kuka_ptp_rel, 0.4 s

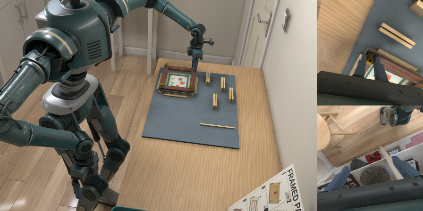R joints 71 86 -123 129 -130 54 -123, 222 -352 16, 0 -1 -100, 1 100 -1, 110. L joints 57 80 -81 86 -95 66 34, 390 518 67, 1 0 -100, 45 -89 0, 20. Torso joints 461. Base. Camera 702 -1020 1003, -25 75 -61, 94 34 4

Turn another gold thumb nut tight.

R: PTP_REL {A1 0.03, A2 0.10, A3 0.01, A4 0.04, A5 0.03, A6 0.00, A7 -0.09}
L: PTP_REL {A1 2.37, A2 0.26, A3 -2.61, A4 0.24, A5 0.39, A6 -0.35, A7 -44.51}
L: GRIP(9.8)
